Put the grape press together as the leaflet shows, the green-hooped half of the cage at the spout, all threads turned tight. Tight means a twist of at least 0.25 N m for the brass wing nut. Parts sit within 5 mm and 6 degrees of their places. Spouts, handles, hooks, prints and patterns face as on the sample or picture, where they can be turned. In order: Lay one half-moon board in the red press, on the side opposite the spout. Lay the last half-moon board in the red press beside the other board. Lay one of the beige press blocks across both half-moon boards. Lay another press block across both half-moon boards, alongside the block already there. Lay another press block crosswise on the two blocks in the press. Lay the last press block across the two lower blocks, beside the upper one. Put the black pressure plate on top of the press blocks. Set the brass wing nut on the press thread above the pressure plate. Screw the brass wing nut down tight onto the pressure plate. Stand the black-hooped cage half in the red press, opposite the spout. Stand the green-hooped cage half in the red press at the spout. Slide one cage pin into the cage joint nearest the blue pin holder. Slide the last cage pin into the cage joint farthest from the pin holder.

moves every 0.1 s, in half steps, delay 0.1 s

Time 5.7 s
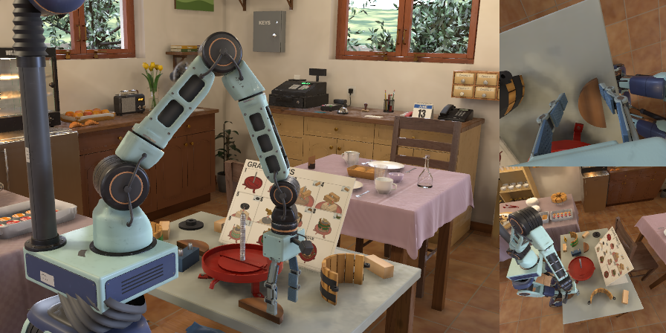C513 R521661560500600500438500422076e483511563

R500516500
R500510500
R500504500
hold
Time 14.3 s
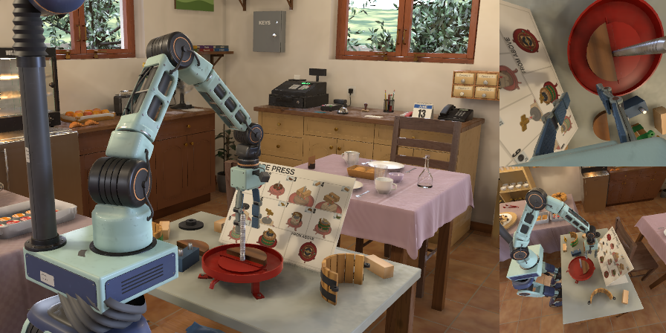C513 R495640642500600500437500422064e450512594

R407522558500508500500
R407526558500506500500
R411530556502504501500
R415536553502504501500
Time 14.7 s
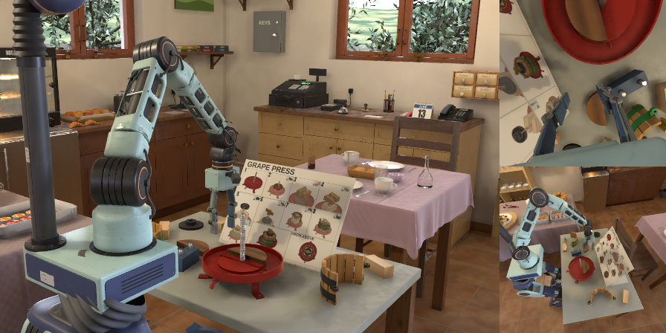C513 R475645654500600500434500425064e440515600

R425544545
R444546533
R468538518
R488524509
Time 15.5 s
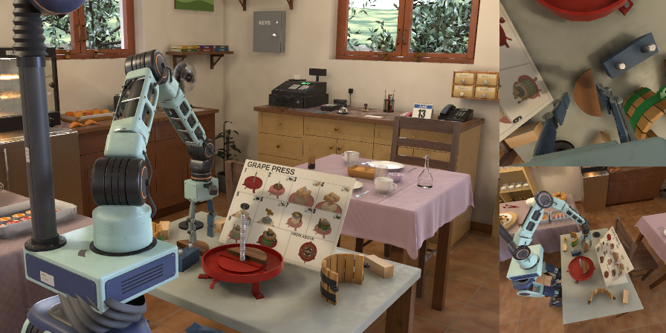C513 R460656663500600501433500426064e432523609

R500506500500500500512
R500512500
R499516497
R498516496
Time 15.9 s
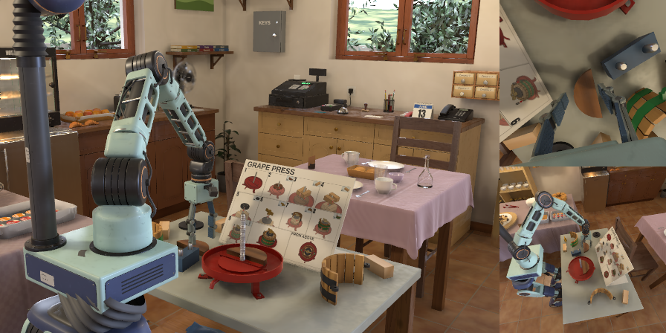C513 R460658663500600501433500426076e432524609

R497516498
R498516499
R500516500
R500516500
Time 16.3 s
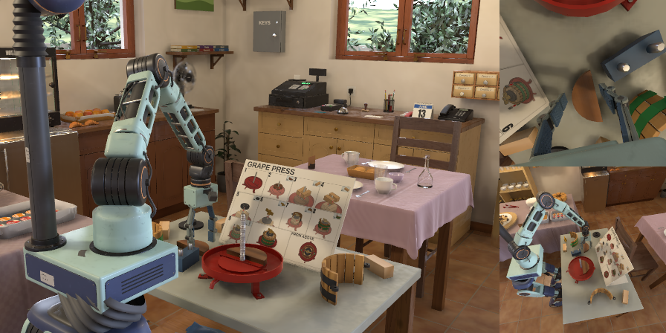C513 R460661663500600501433500426076e432525611

R502514501
R500510500
R500504500
hold
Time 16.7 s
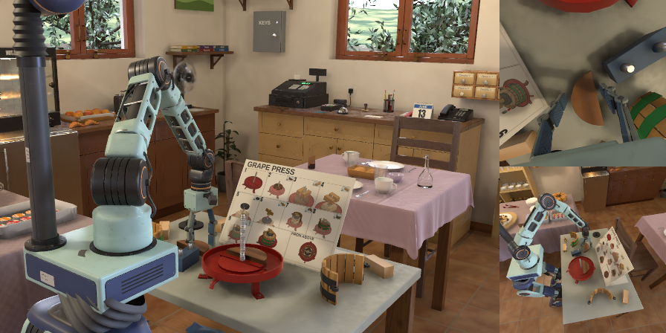C513 R460664663500600501433500426076e433527612

hold
R500500500500500500468
hold
hold
hold
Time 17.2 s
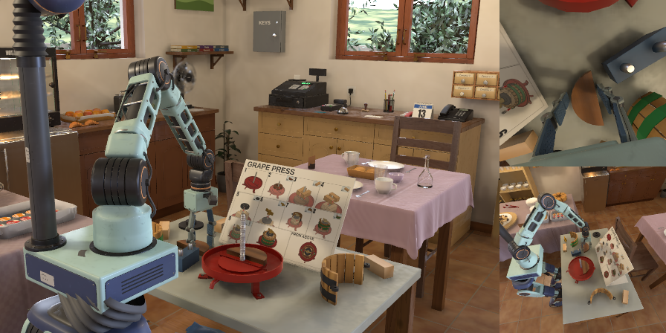C513 R460664663500600501433500426060e433527612

hold
hold
R500492500
R501480498
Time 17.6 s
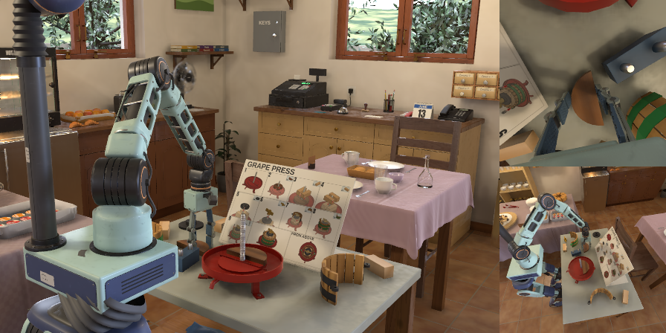C513 R460664663500600501433500426057e433527612

R503462495500490500500
R506444487500474500500
R509440482500458500500
R510450473497448501500
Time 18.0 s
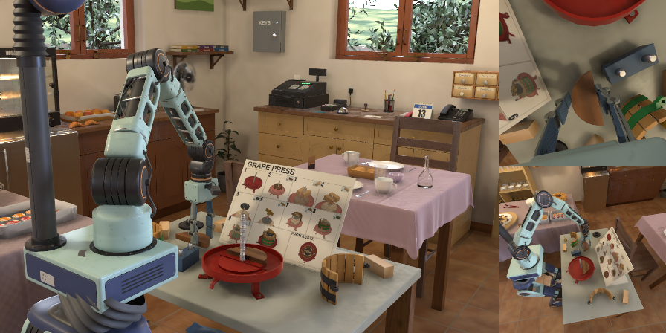C513 R461654661500600501443501418057e433522608

R511462471497444501500
R509468470500442500500
R510474469500440500500
R510478469500440500500
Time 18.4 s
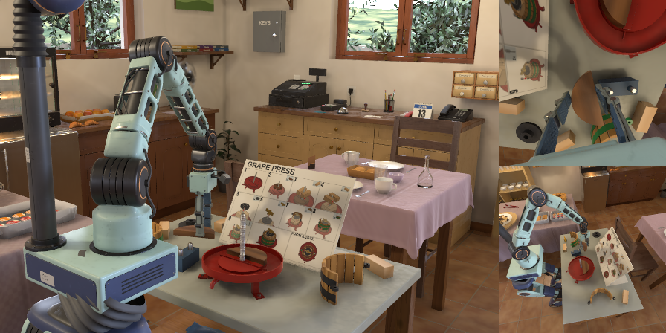C513 R463646654500600501483501402057e437514600

R509480466497440501500
R509482463497442501500
R507486462500442500500
R507486462500440500500
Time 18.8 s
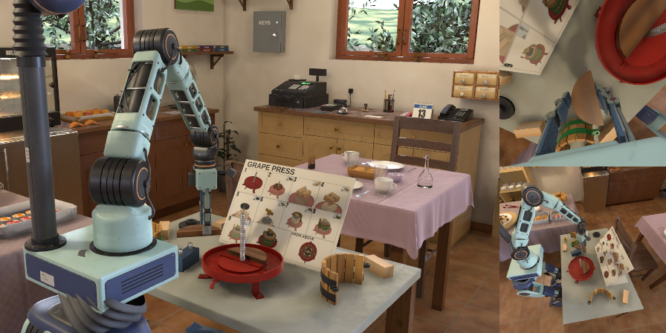C513 R465642647500600500527500404057e441509593

R507488462499440502500
R507490462499440502500
R506490459500440500500
R506490459498440499500
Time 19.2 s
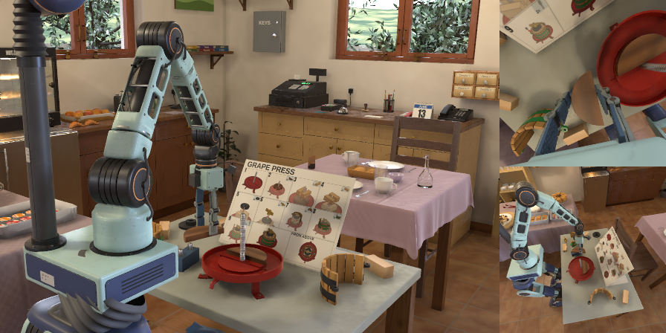C513 R467640639500600500567501426057e445504585

R505492461497442501500
R507492462499442502500
R506494459499440502500
R506494459500440500500
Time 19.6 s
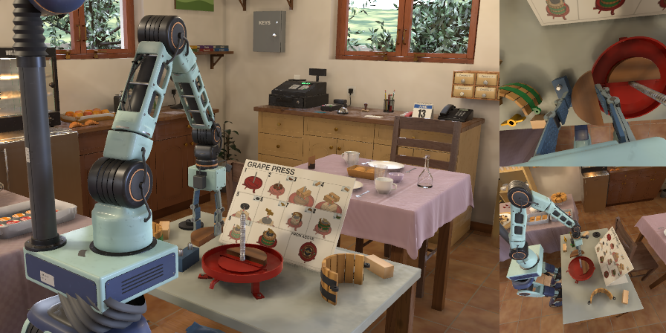C513 R468638630500600500593500462057e448501578

R508494460500442500500
R510494461500440500500
R511496460497440501500
R513496461497440501500
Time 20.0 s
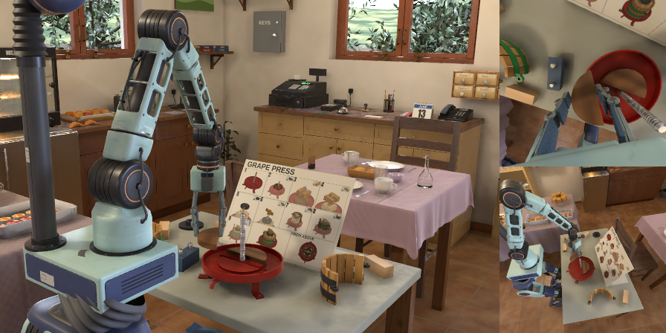C513 R470637621500600500600500506057e450498571

R514498462500440500500
R516498463500440500500
R520500463500442500500
R527504460497440501500
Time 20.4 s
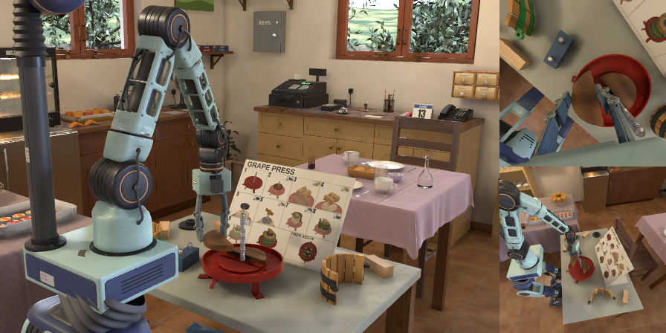C513 R473636613500600500587500549057e451497565

R533512459499444502500
R536522461500452500500
R531528470500468500500
R518530483498484499500
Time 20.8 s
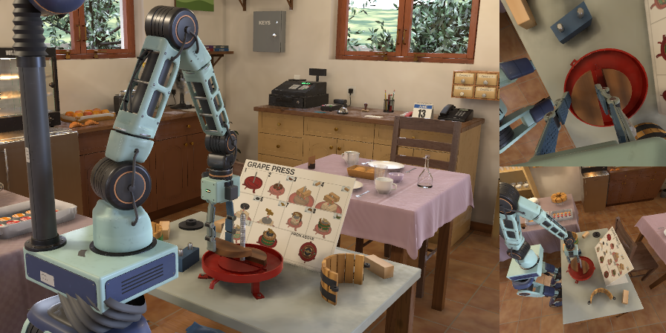C513 R480640605499600500563501578057e456497561

R509522494498494499500
R501510498
hold
R500498500501500498500
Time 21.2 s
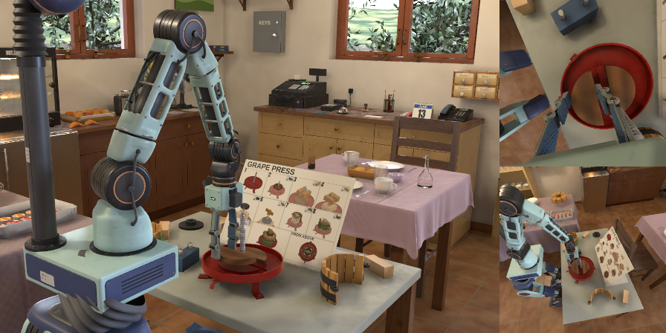C513 R482644603499600499559501581057e460499563

hold
R500500500
hold
R502506501
R504514505500498500500
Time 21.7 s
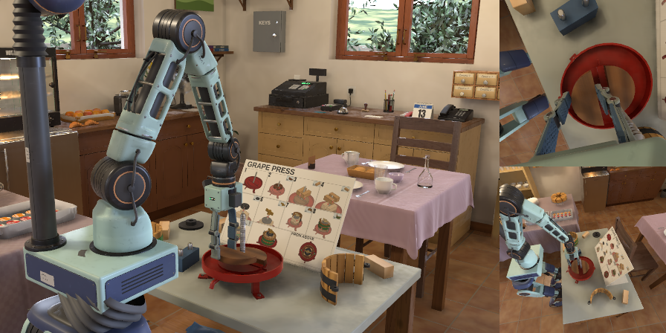C513 R482644603500600500559500581057e460499563

R507520511
R509522512
R508518510
R506512506
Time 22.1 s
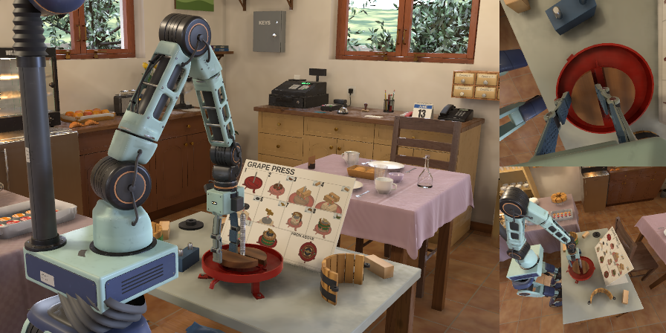C513 R483648605500600499559501581057e463501567

R504508505
R502506504
hold
hold
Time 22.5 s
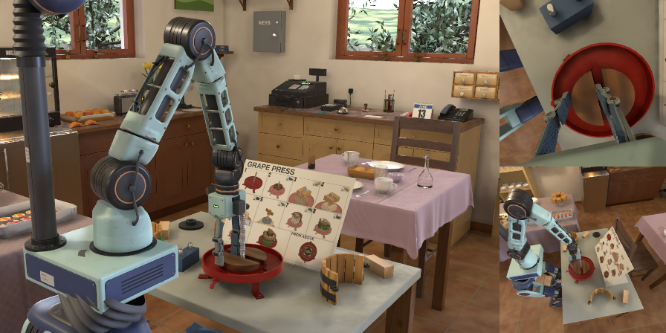C513 R484650606500600500559500581057e465503569

R501502503500500500510
R502502501500500500507
hold
hold
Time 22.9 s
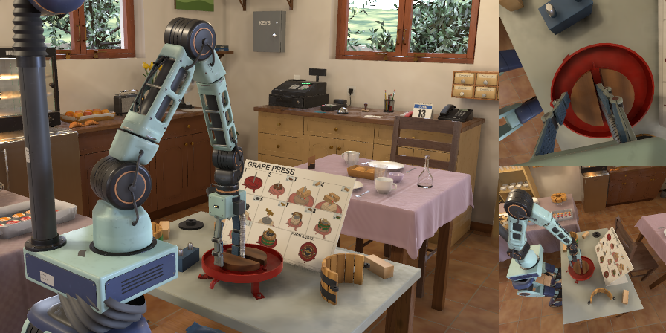C513 R485650606500600500559500581065e465503569

R498498499
R500486500
R498474503
R490462515
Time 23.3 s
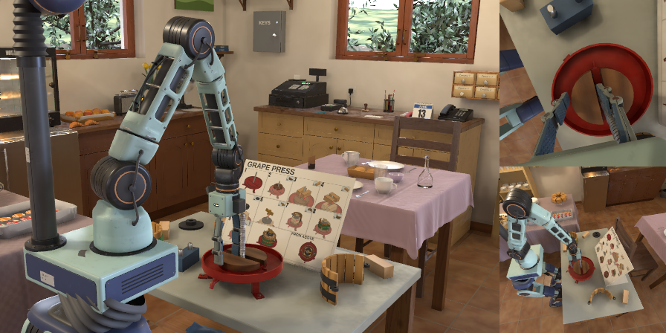C513 R484648606500600500559500581064e465502568

R479458530
R462458557500494500500
R448466576499490502500
R441474591500484500500
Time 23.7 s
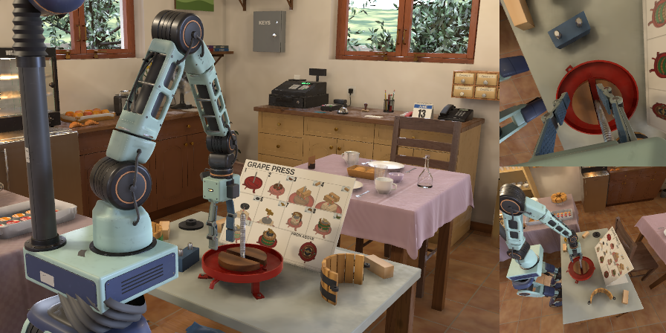C513 R478639615500600500556500583064e459499566

R440484592500478500500
R440492592502476501500
R440498592502476501500
R440500592502474501500
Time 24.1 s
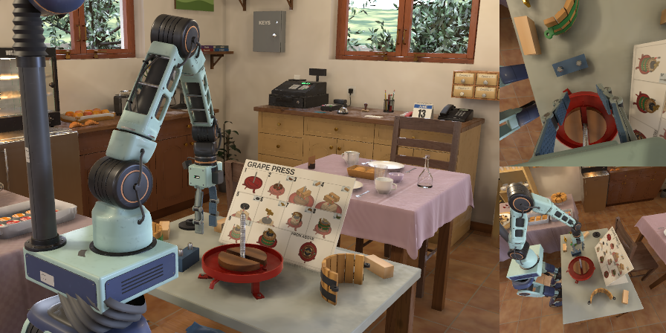C513 R465636635500600500543500590064e456502574

R437504593502474501500
R440506592502474501500
R440508592500476500500
R441510591501476498500
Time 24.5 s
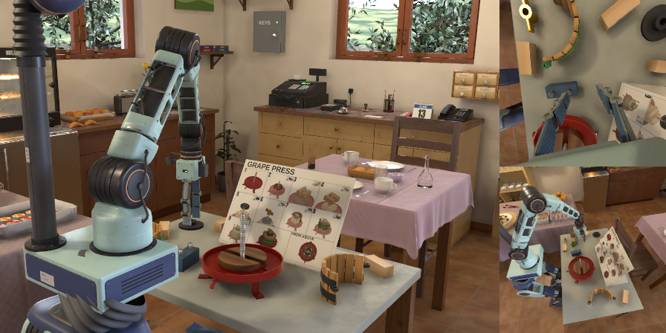C513 R452637655500600499524501597064e456509587

R440512592503474499500
R442514593502474501500
R442518593502476501500
R440522592503476499500
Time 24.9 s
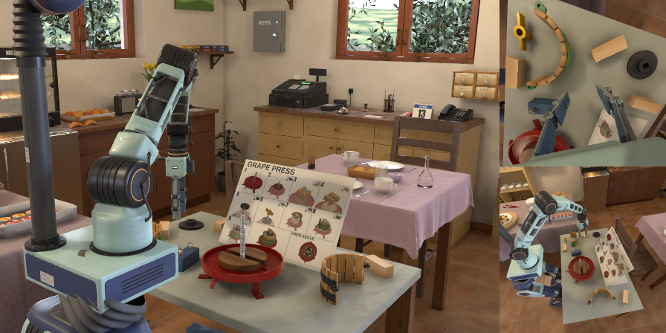C513 R439640675500600499505501600064e453520602

R442524589503478499500
R449528582502486501500
R457534570502492501500
R470534548
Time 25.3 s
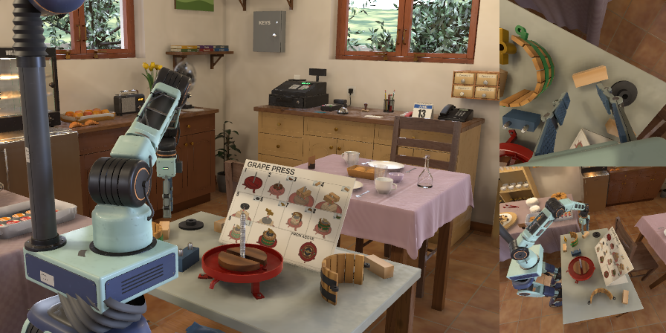C513 R427645693500600499492501600064e446535616

R486526522503498499500
R497514508
hold
hold
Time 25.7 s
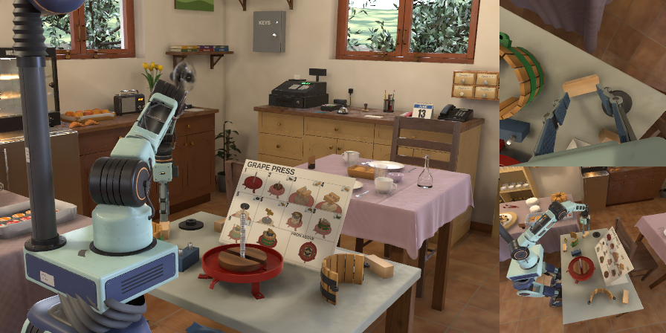C513 R424650698500600499490501599064e443544621

hold
R500504500502500501540
R500510500502500501540
R498514499500500500540
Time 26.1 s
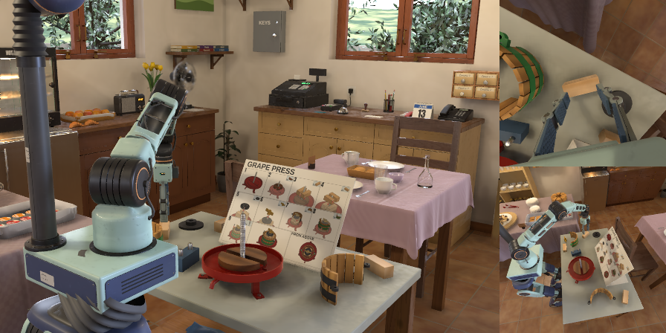C513 R424651698500600500490500600066e443544621

R497516498500500500540
R497514498500500500530
R499514497
R498516499
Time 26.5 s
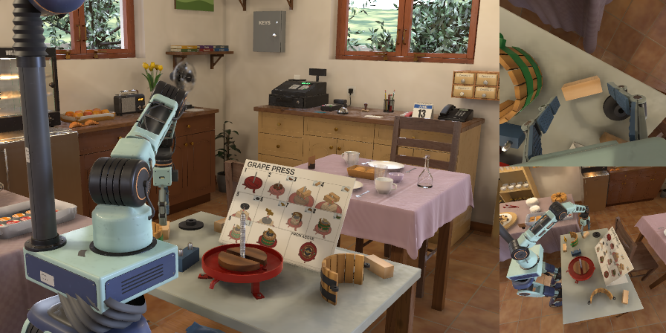C513 R423654698500600500490500600109e443545621

R498518499502500501500
R498520499
R501524498
R500524500
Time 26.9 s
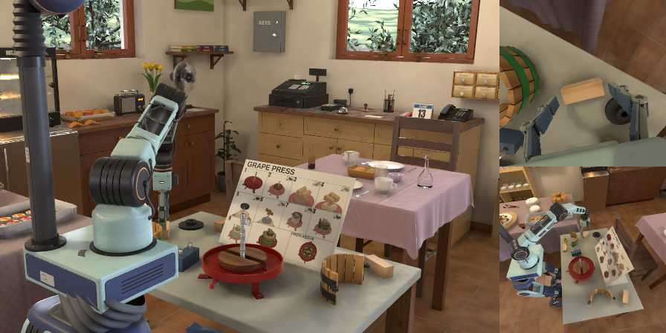C513 R423658697499600501490499600112e443546622

R500522500
R500516500
R500510500
hold
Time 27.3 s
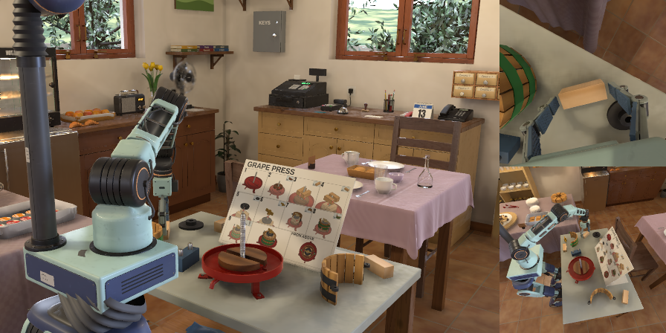C513 R423662697499600501490499600112e443549623

hold
R502500501500500500468
hold
R500500500
hold
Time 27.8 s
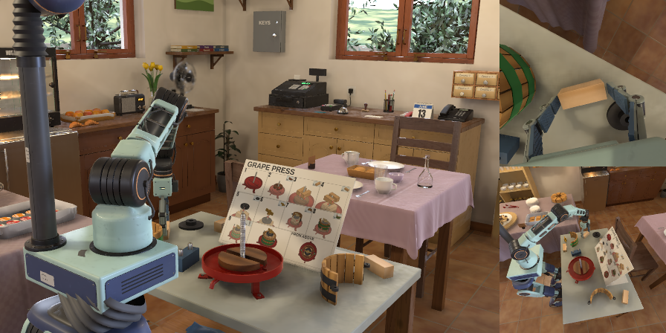C513 R423663697499600501490499600101e443549623

hold
hold
R500498500
R501490498
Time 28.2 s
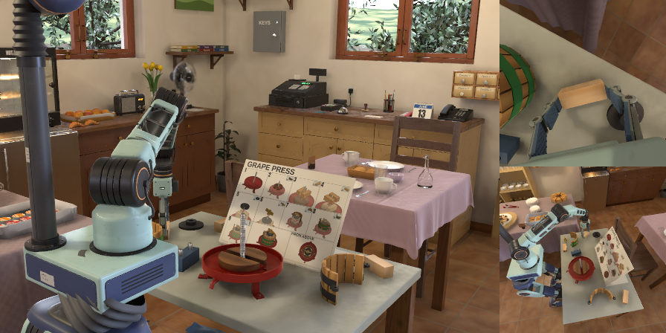C513 R423663697499600501490499600093e443549623

R503476495
R517462480500502500500
R532454461500506500500
R545452443500510500500
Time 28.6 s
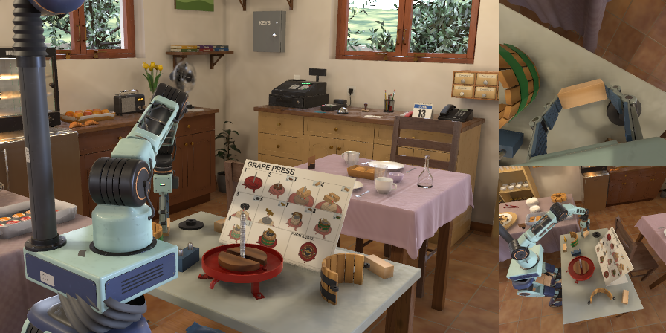C513 R425658696499600501491499600093e444545621

R553454430497516501500
R559460424497520501500
R561462420497524501500
R560466422497526501500
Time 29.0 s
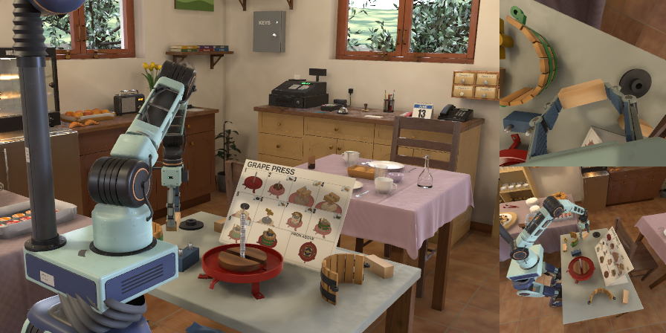C513 R436648682499600502502498600093e451528610

R560468422497526501500
R560470422497524501500
R561470420498524499500
R561472420498524499500
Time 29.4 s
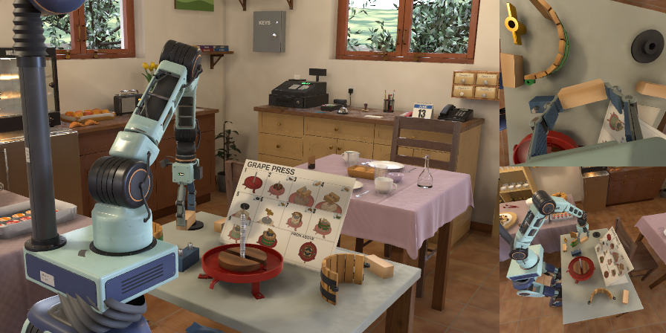C513 R449641665499600501521499598093e456515596

R561474420497526501500
R562478419497526501500
R561480420498524499500
R561482420498524499500
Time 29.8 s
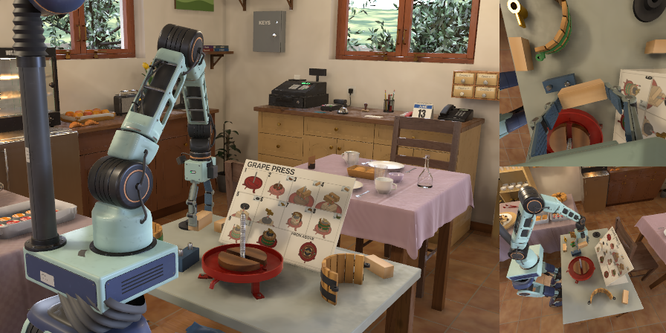C513 R463636647499600501539499592093e458506582

R564486420497524501500
R564494420497520501500
R564500420498516499500
R556510429498512499500
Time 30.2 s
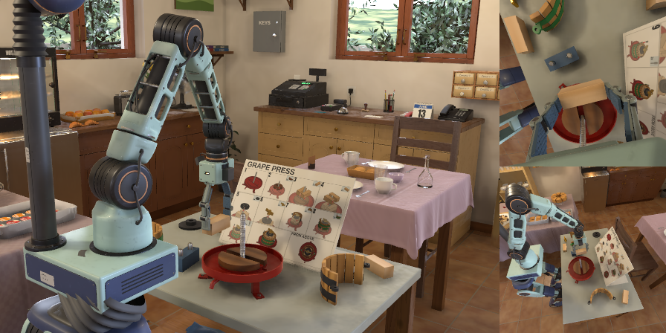C513 R477633630499600501554500584093e458501570

R547522440
R532526461498502499500
R516522482
R504512493
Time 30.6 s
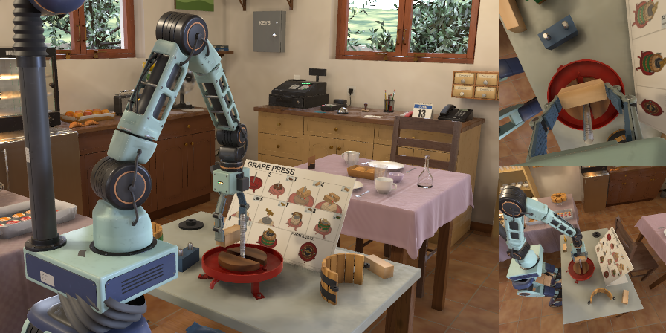C513 R487637617499600500559500581093e462500566

R501504498
hold
hold
R503508499
R505516496501500498500
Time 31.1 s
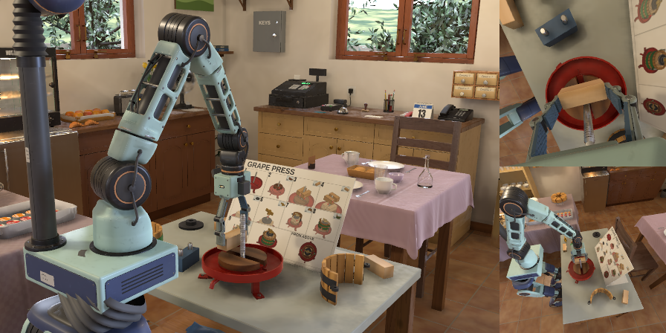C513 R487639616500600500559500581093e462501566

R506518494
R505516496
R505514496
R504512498
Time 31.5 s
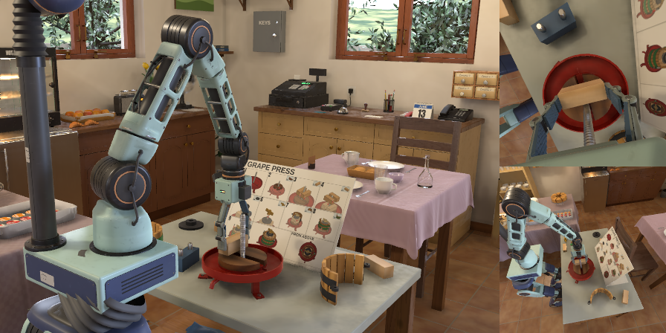C513 R488642615501600500559499581093e464502568

R504506498
R503504499
hold
hold
